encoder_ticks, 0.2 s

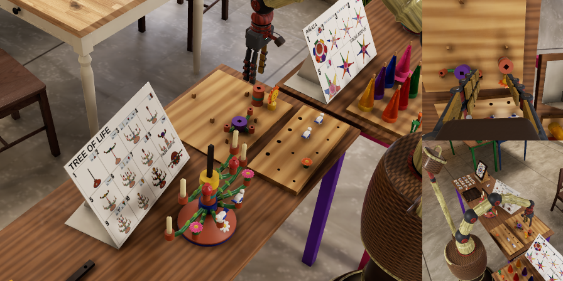R joints -2 31 27 69 0 52 -5, 718 21 176, 0 0 -100, 11 -99 0, 56. Torso joints 271. Base. Camera -284 1311 1387, 49 -53 -69, -71 -71 4
2029,2401,2357,2837,2048,2640,1993,56,271,0,0,2048

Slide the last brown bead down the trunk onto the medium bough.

2059,2431,2357,2816,2043,2627,1968,56,271,0,0,2048
